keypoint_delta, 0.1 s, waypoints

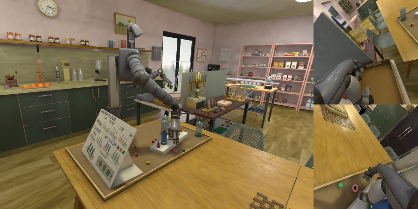R 141 507 980, -1 100 0, -16 0 -99, 38, tips 15 20 125, 24 73 126, 7 74 126, -10 40 66, -21 39 60. L 137 343 1908, 0 100 0, -92 0 38, 28, tips 16 -17 107, 16 -77 108, 6 -44 74, -10 -41 66, -21 -39 59. Base. Camera 1361, 1 27 96, 100 -3 0

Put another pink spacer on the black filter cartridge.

R500534499499500495501500504t500500500i500499500m500499500r500500500l500500500 L500500500504500498496500502t500499500i500501500m500500500r500500499l499500500
